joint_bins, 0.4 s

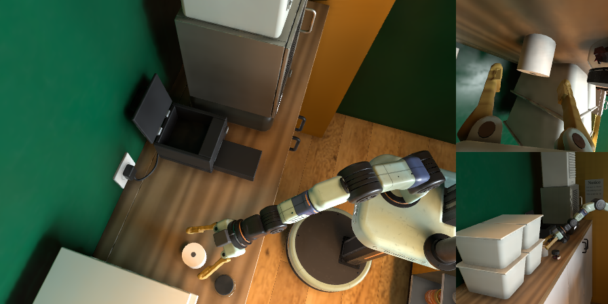R joints -36 55 73 5 -5 -5, 517 328 72, 69 49 -54, -58 82 0, 100. Torso joints 861. Camera 397 415 965, 14 -38 -91, -95 -31 -1

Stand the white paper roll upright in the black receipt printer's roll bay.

128 147 102 141 135 115 255 128
